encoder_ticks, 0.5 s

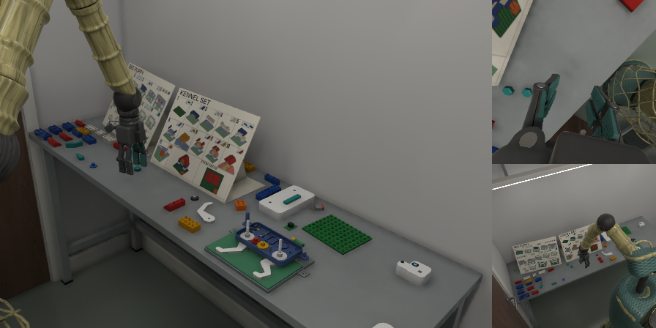R joints 140 -12 4 116 15 -24 86, 650 -121 86, 0 -1 -100, -100 -2 0, 60. Torso joints 633. Base. Camera -466 -1082 781, 81 40 -43, 45 -89 3
3635,1911,2091,3367,2220,1779,3025,60,633,0,0,2048

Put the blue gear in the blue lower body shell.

3600,1862,2193,3263,2104,1731,3191,68,633,0,0,2048
